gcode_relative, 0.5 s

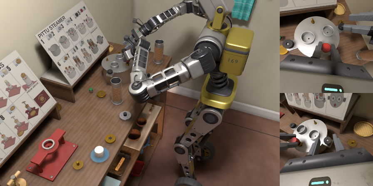R 548 -47 153, 62 53 -58, 65 -76 0, 42. L 488 64 149, 59 -33 -74, -48 -88 0, 28. Base. Camera -80 1208 1051, 29 -68 -68, -92 -40 1

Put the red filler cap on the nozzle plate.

T1 G91 G1 X7.3 Y6.5 Z-26.9 A0.1 B-0.4 C0.0 S42.3
T2 G91 G1 X-1.4 Y0.5 Z-14.5 A0.0 B0.0 C0.0 S18.5
